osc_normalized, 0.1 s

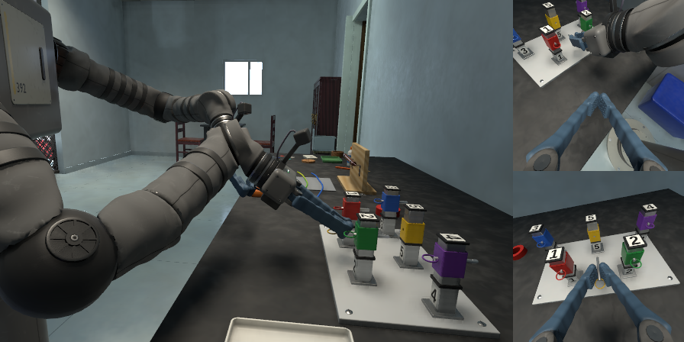R 651 -216 893, 77 -31 -56, -37 -93 0, 4. L 512 -44 924, 18 -69 -71, -97 -25 0, 0. Camera 359 -707 1103, 25 95 -20, 97 -25 2

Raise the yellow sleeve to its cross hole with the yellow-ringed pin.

[0.070, -0.024, 0.007, 0.004, 0.024, 0.000, 1.00, 0.000, 0.000, 0.000, 0.000, 0.000, 0.000, 0.98]
